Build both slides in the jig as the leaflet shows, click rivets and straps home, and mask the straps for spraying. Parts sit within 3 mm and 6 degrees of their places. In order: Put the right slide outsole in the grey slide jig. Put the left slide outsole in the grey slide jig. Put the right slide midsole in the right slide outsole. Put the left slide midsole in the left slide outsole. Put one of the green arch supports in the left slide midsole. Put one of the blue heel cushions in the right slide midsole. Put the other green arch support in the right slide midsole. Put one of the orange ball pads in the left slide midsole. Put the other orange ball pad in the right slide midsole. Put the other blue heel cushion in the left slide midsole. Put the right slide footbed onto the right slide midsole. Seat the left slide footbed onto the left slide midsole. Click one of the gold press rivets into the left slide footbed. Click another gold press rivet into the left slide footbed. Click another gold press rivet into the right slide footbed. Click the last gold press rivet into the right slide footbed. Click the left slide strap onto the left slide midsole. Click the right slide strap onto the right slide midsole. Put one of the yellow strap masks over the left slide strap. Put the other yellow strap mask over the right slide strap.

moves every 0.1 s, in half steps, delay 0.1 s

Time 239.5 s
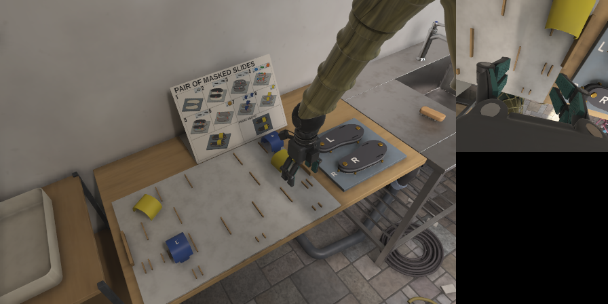C545 R543686406501600501582499558085e572520361

R388494438498438500500
R388494438500438502500
R388494438500440502500
R390492439500440502500
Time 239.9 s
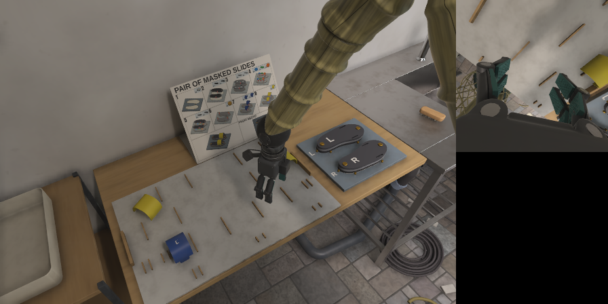C545 R519685393501600501547499588085e562521356

R388492436500438502500
R386494436498438502500
R388494438498440502500
R388494438500440502500
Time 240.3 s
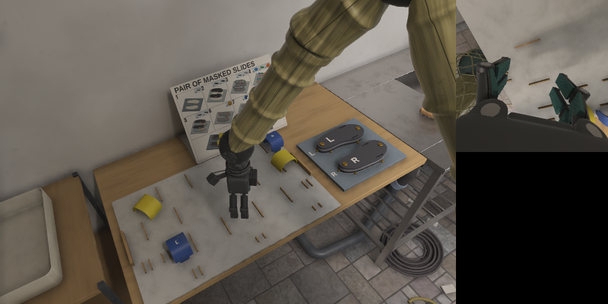C545 R495684379501600501504499600085e553524352

R388494438500442502500
R386494438500450502500
R390494441498460502500
R403498447498472500500
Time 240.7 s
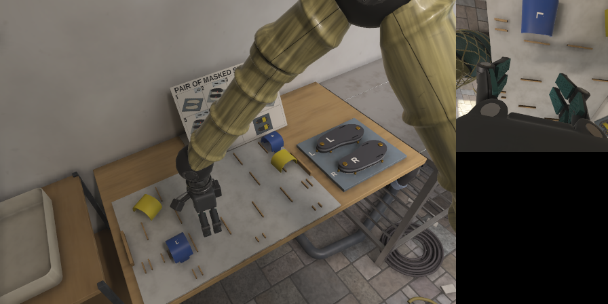C545 R471683366501600501463500593085e543529351

R416504453500484502500
R440518467500494502500
R467528481500498502500
R487526494
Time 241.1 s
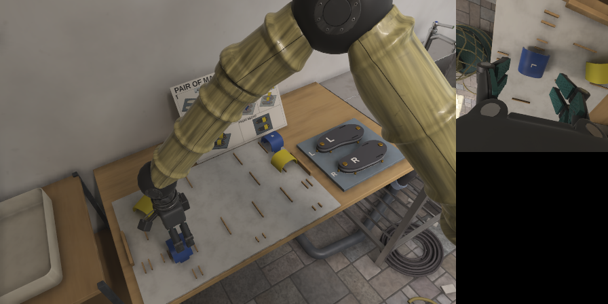C545 R453684356501600500450500586085e533536348

R498518500
R502512500
R500510500
R500506500
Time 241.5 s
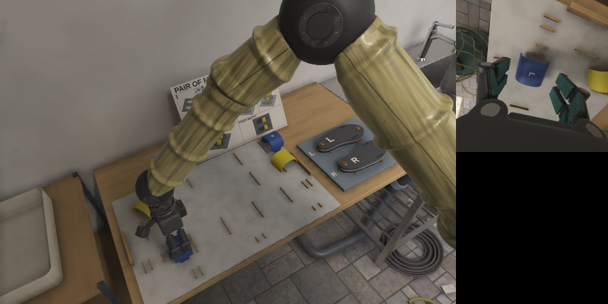C545 R452689355500600500449500586085e529539348

R500504500
hold
hold
hold
R500516498
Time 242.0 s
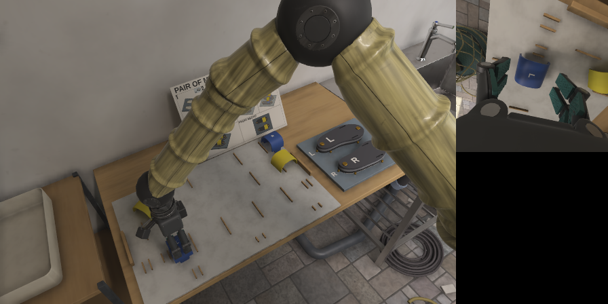C545 R451690355500600500449500586085e529539348

R500532498
R500542500
R500544500
R500536500
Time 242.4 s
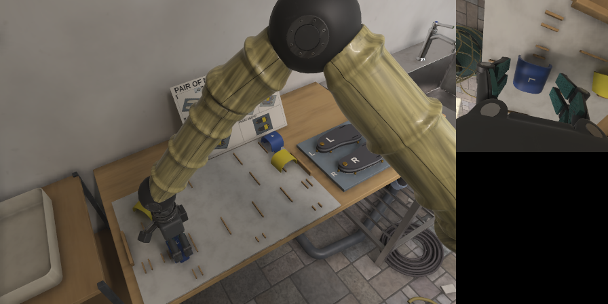C545 R451695355500600500449500586085e526543349

R502526500500500500476
R502514498
hold
R500500500
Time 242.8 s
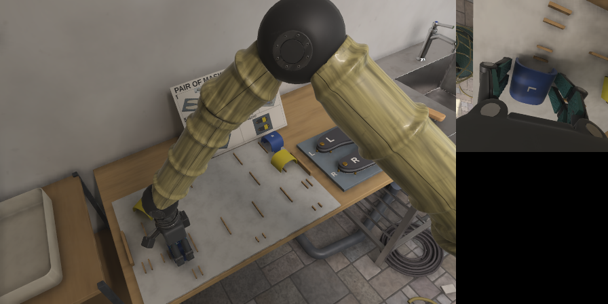C545 R452702355501600500449500586072e523546349

R500496500
R502478502
R507458505
R528450518
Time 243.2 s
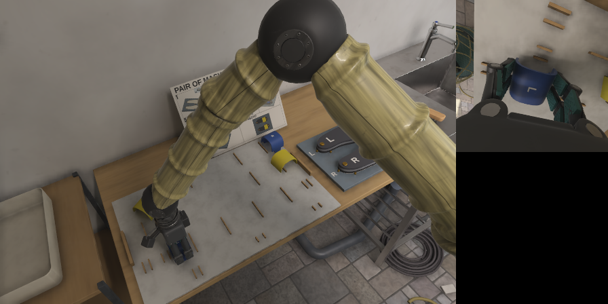C545 R452699355500600500449500586070e525543349

R551454536
R576468558
R594484573
R603492578
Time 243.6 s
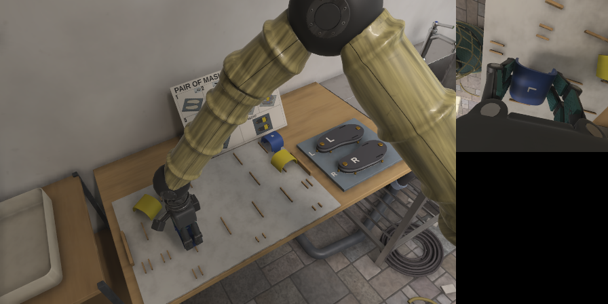C545 R462691363500600500449500586070e535537353

R603494578
R604492577
R603492578
R605494579
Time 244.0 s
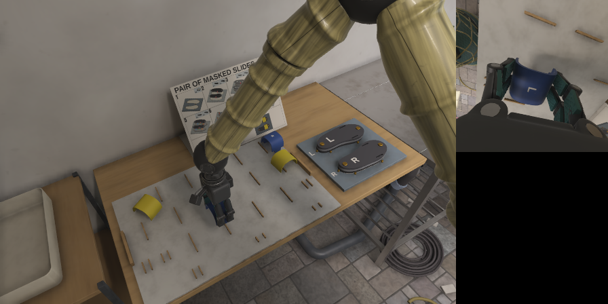C545 R484689379500600500449500586070e552532365

R605494579500502498500
R603494578
R603494578
R605492579
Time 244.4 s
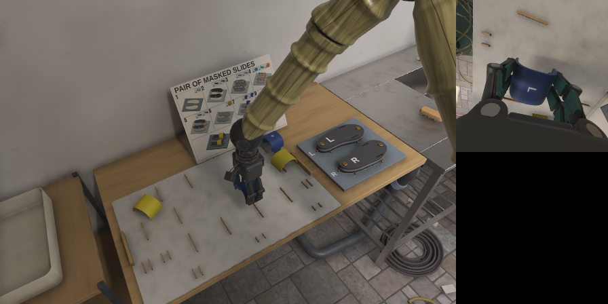C545 R510688398500600499450500587070e575529377

R605492579
R605492579502502498500
R603494578e593504528
R603494580e595508527
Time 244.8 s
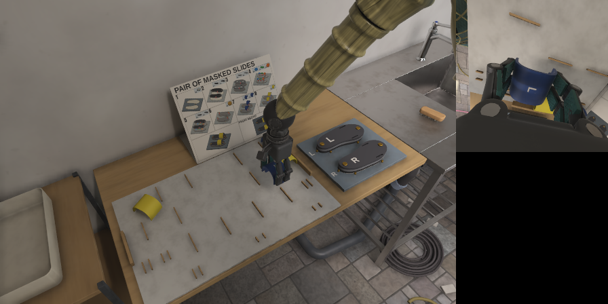C545 R532686415500600499451500587070e597530384

R603492580
R605492581e577506512
R603492578e539496496
R603492578e506488487
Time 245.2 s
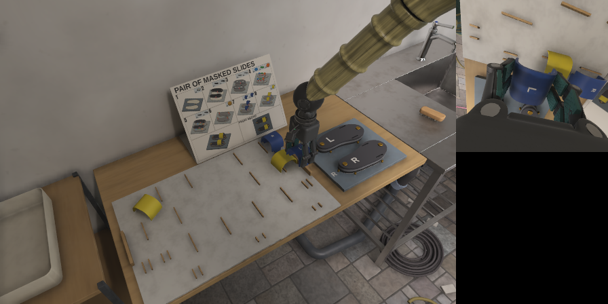C545 R552685430499600499451500587070e612532388

R603492578500502498500e492488487
R603490580e487492492
R603492580e484498498
R605492581e481504503
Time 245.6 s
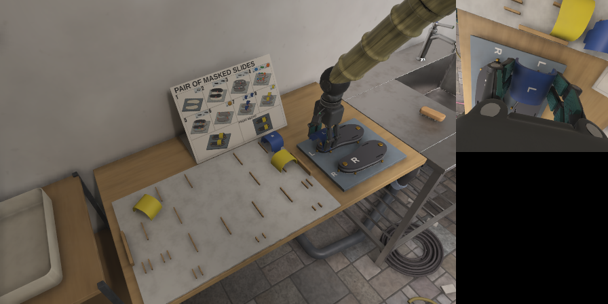C545 R574684447500600499451501587070e613530386

R602492576e476508509
R592494571e479514515
R578502560e487518520
R554518541e484522524
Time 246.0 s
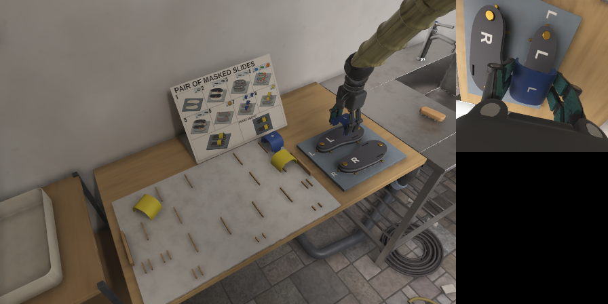C545 R598683465500600499452501587070e611534390

R531526523e490522523
R511524508e496516516
R502514500e499510508
R499506496502500500500e497506504
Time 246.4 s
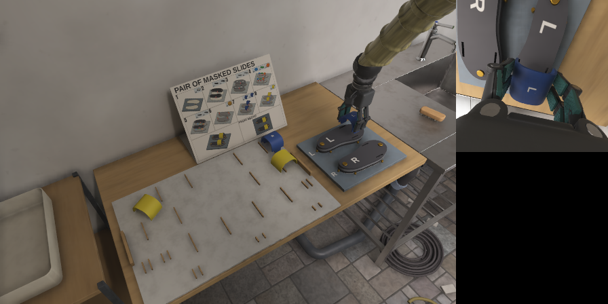C545 R604688470500600499452501587070e610537393

R499504496
R499502496
R499502496
R498502498
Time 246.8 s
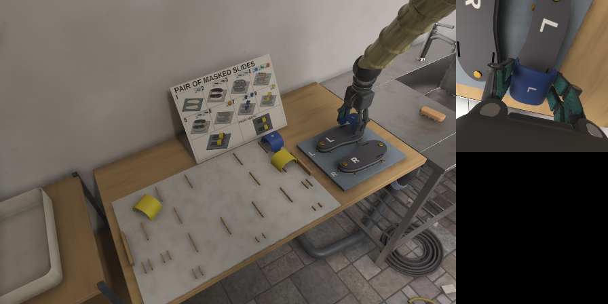C545 R604690470500600500452500587070e609538393

hold
R500502500
hold
hold
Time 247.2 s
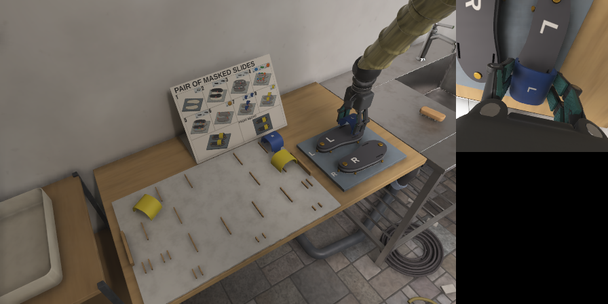C545 R604690470500600500452500587070e609538394

hold
hold
hold
hold
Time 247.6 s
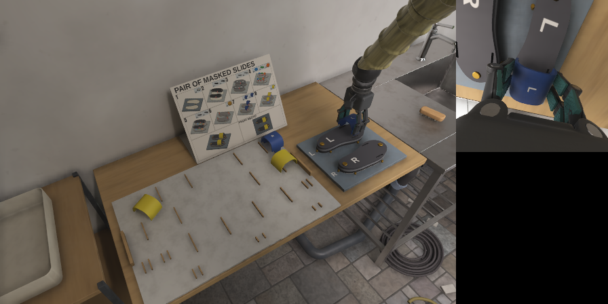C545 R604690470500600500452500587070e609538394

hold
R498498498
hold
hold
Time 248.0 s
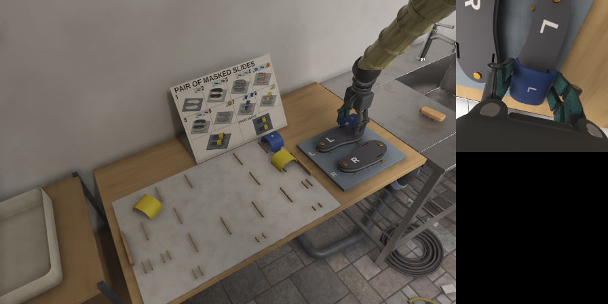C545 R604690469500600500452500587070e609538394

hold
hold
hold
R499496496
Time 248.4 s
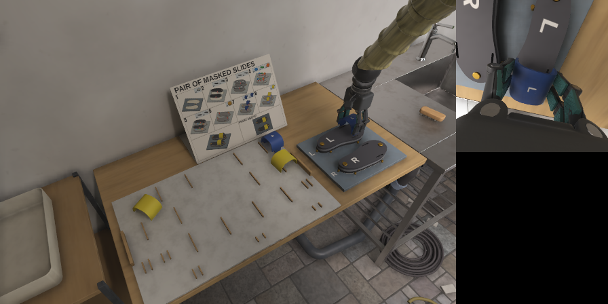C545 R604690470500600500452500587070e609538394

hold
hold
hold
R500506498500502498500
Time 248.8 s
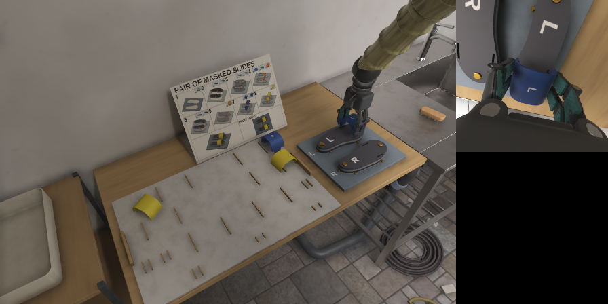C545 R604690469500600500452500587070e609538394

R499512496
R497510495500500498500
R498504498
R500502498
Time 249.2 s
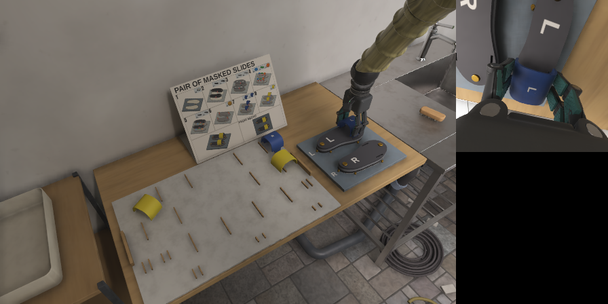C545 R604692469501600500452501588070e608539395

R500502498
R500504498
hold
R500500498
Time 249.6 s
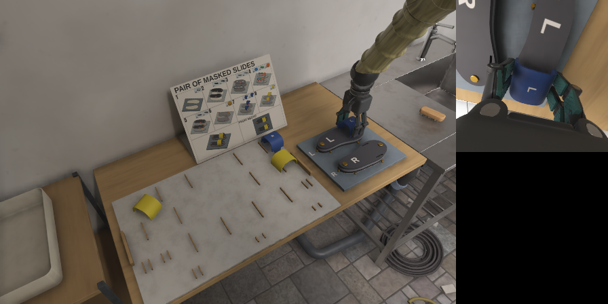C545 R604693469501600500452501588070e607540395

hold
hold
hold
R500500500
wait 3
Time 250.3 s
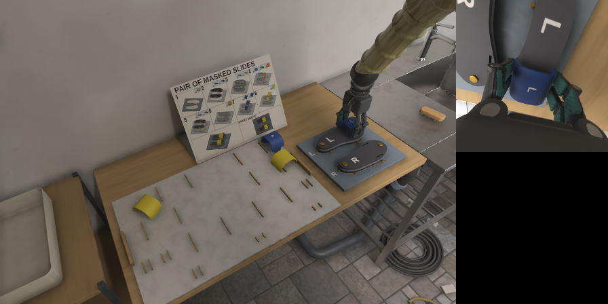C545 R604693469501600500452501588070e607540396

R500502498
R500504498
R500506500
R500508500
R500508498
